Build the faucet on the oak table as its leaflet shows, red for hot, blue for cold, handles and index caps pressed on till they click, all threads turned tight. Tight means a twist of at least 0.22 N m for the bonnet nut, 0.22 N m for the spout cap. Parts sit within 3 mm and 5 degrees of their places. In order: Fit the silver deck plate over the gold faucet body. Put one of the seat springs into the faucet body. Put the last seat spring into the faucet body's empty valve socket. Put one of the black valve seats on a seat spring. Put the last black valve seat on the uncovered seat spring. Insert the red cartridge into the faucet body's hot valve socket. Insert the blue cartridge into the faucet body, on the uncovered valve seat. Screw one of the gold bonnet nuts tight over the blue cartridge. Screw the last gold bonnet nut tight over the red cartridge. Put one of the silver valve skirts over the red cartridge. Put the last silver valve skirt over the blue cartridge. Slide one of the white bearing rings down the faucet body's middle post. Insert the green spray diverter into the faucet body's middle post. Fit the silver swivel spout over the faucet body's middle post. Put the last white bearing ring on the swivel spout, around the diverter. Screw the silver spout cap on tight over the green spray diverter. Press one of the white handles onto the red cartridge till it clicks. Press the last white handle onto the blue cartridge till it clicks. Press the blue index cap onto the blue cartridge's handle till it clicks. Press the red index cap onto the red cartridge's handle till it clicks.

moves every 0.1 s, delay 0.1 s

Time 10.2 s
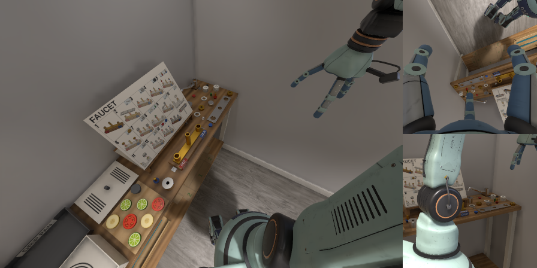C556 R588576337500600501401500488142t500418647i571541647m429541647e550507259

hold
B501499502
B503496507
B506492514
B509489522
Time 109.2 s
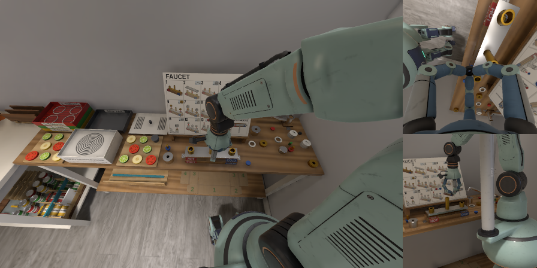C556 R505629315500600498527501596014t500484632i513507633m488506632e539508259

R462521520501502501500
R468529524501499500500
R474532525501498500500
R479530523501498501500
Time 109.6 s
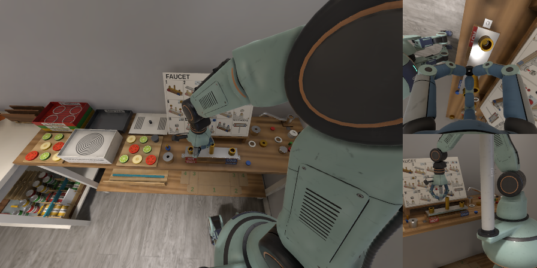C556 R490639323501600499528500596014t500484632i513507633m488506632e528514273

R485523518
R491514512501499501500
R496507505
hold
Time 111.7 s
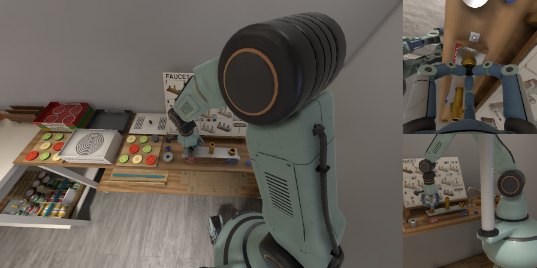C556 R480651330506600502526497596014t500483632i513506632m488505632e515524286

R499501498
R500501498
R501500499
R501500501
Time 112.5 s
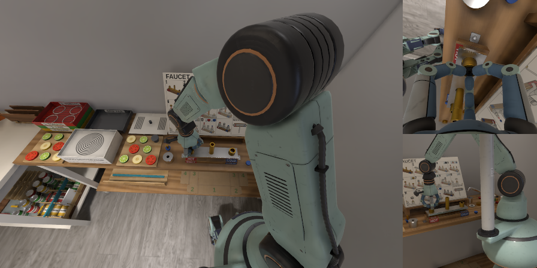C556 R480652330506600502526497596014t500484632i513506632m488506633e515524286

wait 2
Rt500502499i499499499m502499499
Rt500499500i499500500m501500500
Rt500498500i502501500m498501500
Rt500495500i504502500m496502500
Rt500495500i506504500m492504500
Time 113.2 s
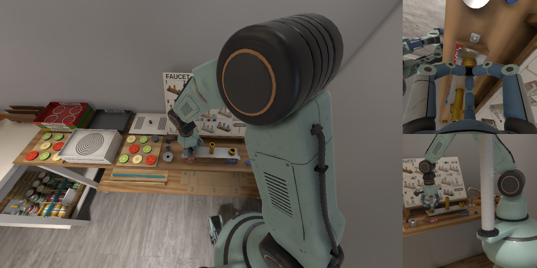C556 R480652330506600502526497596016t500482632i514507632m487506633e515524286

Rm494504500
Ri503503500
hold
hold
hold
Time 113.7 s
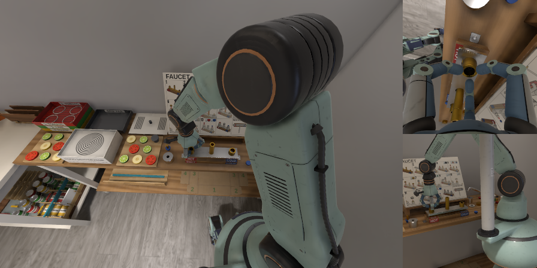C556 R480652330506600502526497596028t500478632i519511632m480511633e515524286

R500498500
R500496500
R500492500
R500489500
R500488500
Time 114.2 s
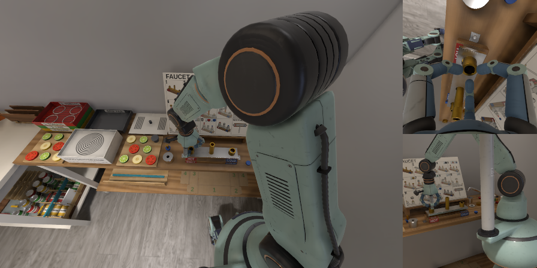C556 R480650330506600502526497596028t500478632i519511632m480511633e516523285

R500491500
R500494500
hold
hold
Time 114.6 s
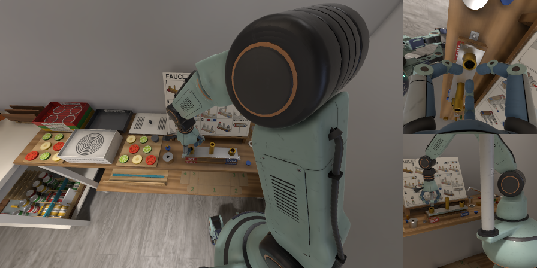C556 R481646329506600502526497596028t500478632i519511632m480511633e517522283

hold
R504492503501497500500t500490502i510506503m490506503
R508484505502493501500t500486508i519512514m480512514
R512480506503490501500t500470514i528517514m474516513
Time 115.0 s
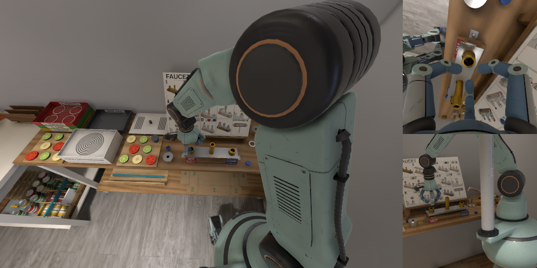C556 R482643330506600503523496597039t500473633i524514634m476513635e518521282

R515478506505488500500t500466511i533519509m469518508
R519477506506487500500t500461506i534519502m466520502
R522477506506486500500t500470501
R526477506507484499500t500481499
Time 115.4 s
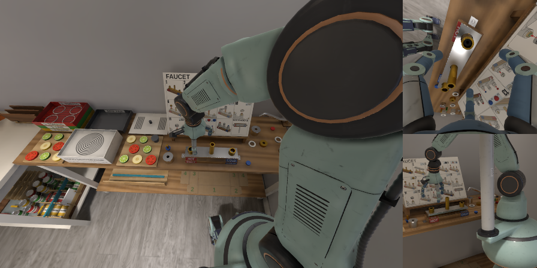C556 R489634333503599512505488599128t500431648i564537647m437537648e525515275

R530478506508483499500
R534480505509483498500
R536482505510483497500
R539484505510483495500
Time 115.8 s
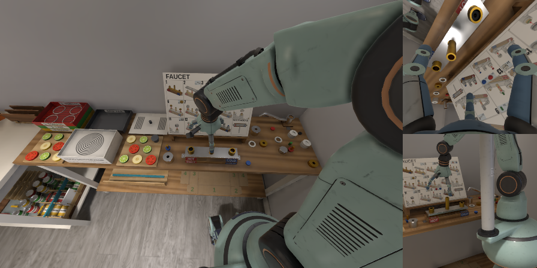C556 R503624336501597525479476595142t500418647i571541646m429541646e535509265

R542487505510484494500
R545490505511485493500
R547493505510487493500
R548496506509489492500
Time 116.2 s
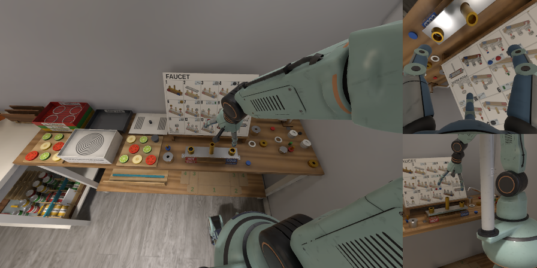C556 R521619339501592540455464582142t500418647i571541646m429541646e543506253

R548498507509490491500
R549501508508492491500
R550504509506494491500
R551507510505495491500
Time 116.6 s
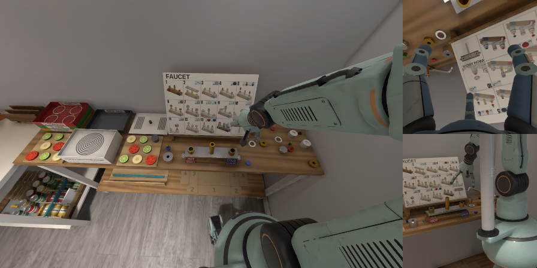C556 R543619343505585552439462569142t500418647i571541646m429541646e545505248

R550508510504497492500
R550510511503498494500
R550512512503499495500
R550513513502499495500
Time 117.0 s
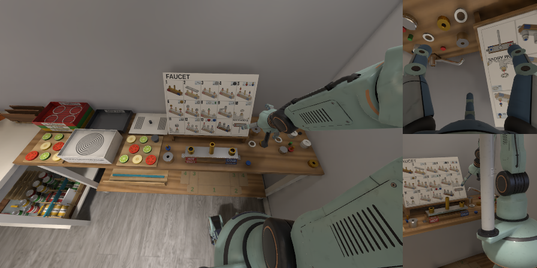C556 R564623347511582557431465564142t500418647i571541646m429541646e546506255

R549514514502500496500
R546515514503501497500
R545517514503501498500
R542518514503501499500
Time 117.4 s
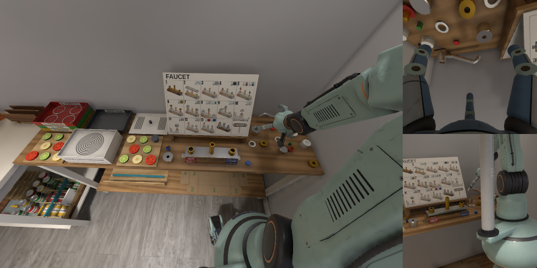C556 R584630353514579560429466562142t500418647i571541646m429541646e552510268

R540519515503502500500
R539520515503502500500
R536519514503501501500
R533519514503502501500
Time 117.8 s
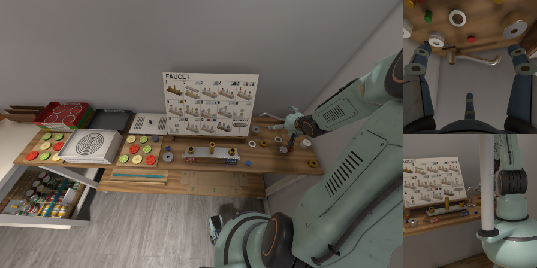C556 R602639360515576563430463561142t500418647i571541646m429541646e563517281

R531519513503502501500
R529518513503502501500
R527517512503501501500
R524516511504501501500
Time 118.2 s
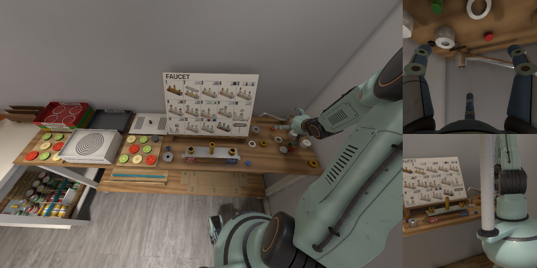C556 R615647366514574566432459561142t500418647i571541646m429541646e574526289

R521515510504502501500
R519514509503502501500
R516512508502501501500
R509506504
